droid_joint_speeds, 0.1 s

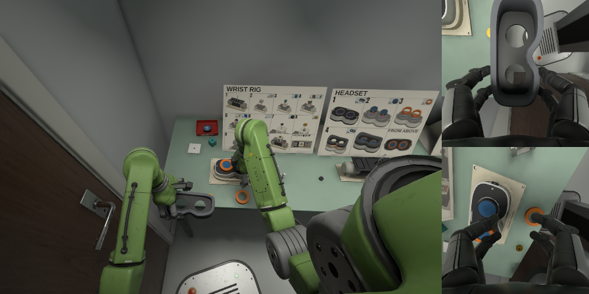R joints 2 -28 62 77 123 143 -60, 426 -212 97, 1 0 -100, -100 -2 -1, 53, tips 18 -35 146, 18 34 146, -18 34 146, -18 -35 146. L joints -19 -39 79 68 64 -139 56, 381 46 119, -6 -17 -98, -94 33 0, 75, tips 19 45 146, 18 -46 146, -18 -42 146, -18 41 146. Torso joints 753. Base. Head -17 54. Camera 102 -22 790, 56 -17 -81, -30 -95 0

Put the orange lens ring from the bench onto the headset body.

[-0.16, -0.56, -0.10, 0.50, 0.18, -0.29, -0.31, 0.57, 0.000, 0.003, 0.010, 0.000, 0.000, 0.000, 0.000, 0.000, 0.000, 0.000, 0.000, 0.000, 0.00, 0.02, -0.01, -0.02, 0.00, 0.00, 0.00, 0.53, 0.000, 0.000, 0.000, 0.000, 0.000, 0.000, 0.000, 0.000, 0.010, 0.000, 0.000, 0.000, 0.000, 0.000, 0.000, 0.00, 0.00, 0.00]
